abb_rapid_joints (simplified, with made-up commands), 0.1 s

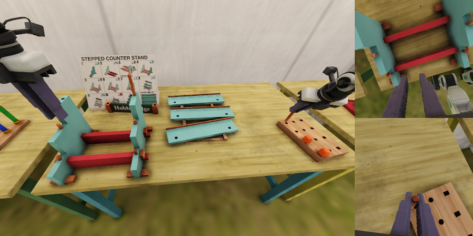R joints 97 56 -113 56 -86 48 16, 667 -550 128, 52 -13 -85, -24 -97 0, 10. L joints 105 67 -80 102 -79 113 35, 412 370 283, 0 1 -100, -4 -100 -1, 23. Torso joints 358. Base. Head 3 43. Camera 152 4 532, 72 4 -69, 5 -100 0
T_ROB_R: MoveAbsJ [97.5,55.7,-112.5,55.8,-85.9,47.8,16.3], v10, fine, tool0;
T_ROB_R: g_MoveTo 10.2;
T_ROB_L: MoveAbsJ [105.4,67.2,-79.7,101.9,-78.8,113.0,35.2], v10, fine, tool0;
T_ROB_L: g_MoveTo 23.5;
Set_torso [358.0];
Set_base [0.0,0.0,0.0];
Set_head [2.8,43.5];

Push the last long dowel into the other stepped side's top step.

T_ROB_R: MoveAbsJ [102.4,56.5,-115.3,65.4,-91.1,49.7,26.0], v400, fine, tool0;
T_ROB_R: g_MoveTo 0.2;
T_ROB_L: MoveAbsJ [105.4,67.3,-79.6,101.9,-78.8,113.0,35.2], v10, fine, tool0;
Set_head [2.9,43.5];
